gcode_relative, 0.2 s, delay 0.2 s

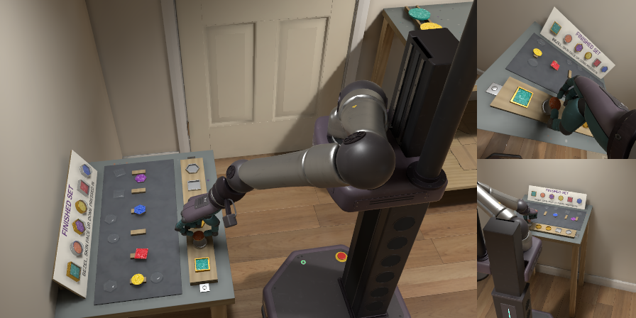R 476 96 885, 0 0 -100, 98 -17 0, 14, tips 17 27 106, 17 67 108, 6 44 67, -10 42 59, -22 40 54. Base. Camera 486 878 1917, -10 -71 -70, -99 15 -1

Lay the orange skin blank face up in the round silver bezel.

G91 G1 X0.0 Y0.0 Z0.0 A0.0 B0.0 C0.0 S10.2
